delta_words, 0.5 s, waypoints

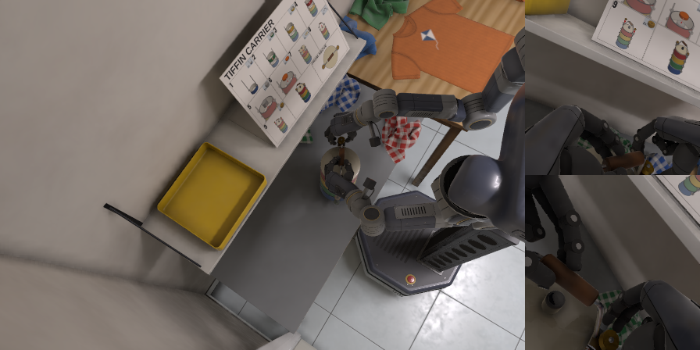R 106 1229 562, 0 100 0, -100 0 4, 28, tips 14 25 125, 24 68 125, 6 68 126, -10 40 66, -21 39 59. L 99 1181 463, 21 47 86, 97 0 -24, 10, tips 15 -34 124, 24 -60 125, 5 -59 125, -10 -43 56, -22 -42 51. Base. Camera 1484, -12 93 34, 99 13 0

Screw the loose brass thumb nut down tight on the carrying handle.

R left 1 away 1 ccw 19 tipleft 1t501500500i500500500m500500500r500499500l500500500 L right 0 tipaway 0 close 10t503482493i499506498m500513493r500500500l501501501
